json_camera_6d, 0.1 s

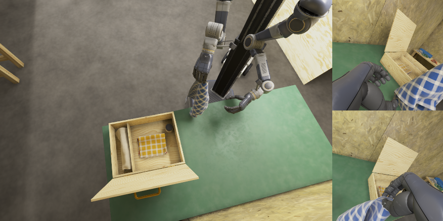R 194 -159 929, 2 56 83, -37 77 -52, 0, tips 15 42 123, 21 57 126, 5 54 125, -12 50 121, -28 52 110. L 371 -46 1088, -88 -3 47, 23 -90 38, 46, tips 15 -16 124, 21 -77 125, 4 -77 125, -13 -78 122, -28 -80 109. Base. Camera 2060, 0 -39 -92
{"right": {"position": [0.194, -0.159, 0.929], "rotation": [0.927, 0.300, -0.224, -0.374, 0.770, -0.517], "gripper": 0.000, "thumb": [0.015, 0.042, 0.123], "index": [0.021, 0.057, 0.126], "middle": [0.005, 0.054, 0.125], "ring": [-0.012, 0.050, 0.121], "little": [-0.028, 0.052, 0.110]}, "left": {"position": [0.371, -0.046, 1.088], "rotation": [-0.415, -0.440, -0.796, 0.232, -0.897, 0.375], "gripper": 0.046, "thumb": [0.015, -0.016, 0.124], "index": [0.021, -0.077, 0.125], "middle": [0.004, -0.077, 0.125], "ring": [-0.013, -0.078, 0.122], "little": [-0.028, -0.080, 0.109]}, "base": [0.000, 0.000, 0.000]}

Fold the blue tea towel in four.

{"right": {"position": [0.204, -0.158, 0.928], "rotation": [0.936, 0.278, -0.215, -0.351, 0.779, -0.519], "gripper": 0.000, "thumb": [0.018, 0.058, 0.116], "index": [0.020, 0.044, 0.121], "middle": [0.004, 0.050, 0.123], "ring": [-0.012, 0.050, 0.121], "little": [-0.028, 0.053, 0.110]}, "left": {"position": [0.371, -0.046, 1.088], "rotation": [-0.416, -0.441, -0.796, 0.232, -0.897, 0.376], "gripper": 0.046, "thumb": [0.015, -0.016, 0.124], "index": [0.021, -0.078, 0.125], "middle": [0.004, -0.078, 0.125], "ring": [-0.013, -0.078, 0.122], "little": [-0.027, -0.079, 0.109]}, "base": [0.005, 0.002, -0.021]}
